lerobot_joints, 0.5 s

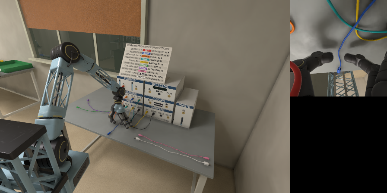R joints -15 38 -36 111 20 56 77, 581 -133 23, -29 1 -96, -31 -95 9, 25, tips 0 -25 158, 30 123 159, 0 24 160, -30 125 157. Torso joints 395. Base. Camera -340 -492 774, 88 13 -45, 16 -99 4
{"j1.pos": -15.1, "j2.pos": 38.1, "j3.pos": -35.9, "j4.pos": 110.6, "j5.pos": 20.1, "j6.pos": 56.0, "j7.pos": 77.3, "grip.pos": 16, "thumb_x.pos": 0.0, "thumb_y.pos": -24.8, "thumb_z.pos": 157.7, "index_x.pos": 30.3, "index_y.pos": 123.1, "index_z.pos": 158.6, "middle_x.pos": 0.0, "middle_y.pos": 23.6, "middle_z.pos": 160.1, "ring_x.pos": -30.3, "ring_y.pos": 125.0, "ring_z.pos": 156.6, "t1.pos": 395.1, "forward.pos": 0.0, "left.pos": 0.0, "turn_left.pos": 0.0}

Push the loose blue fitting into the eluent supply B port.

{"j1.pos": -14.4, "j2.pos": 34.4, "j3.pos": -37.8, "j4.pos": 116.0, "j5.pos": 18.4, "j6.pos": 52.6, "j7.pos": 74.9, "grip.pos": 9, "thumb_x.pos": 0.0, "thumb_y.pos": -22.0, "thumb_z.pos": 156.5, "index_x.pos": 30.3, "index_y.pos": 123.3, "index_z.pos": 158.3, "middle_x.pos": 0.0, "middle_y.pos": 16.5, "middle_z.pos": 157.7, "ring_x.pos": -30.3, "ring_y.pos": 123.2, "ring_z.pos": 158.4, "t1.pos": 395.1, "forward.pos": 0.0, "left.pos": 0.0, "turn_left.pos": 0.0}
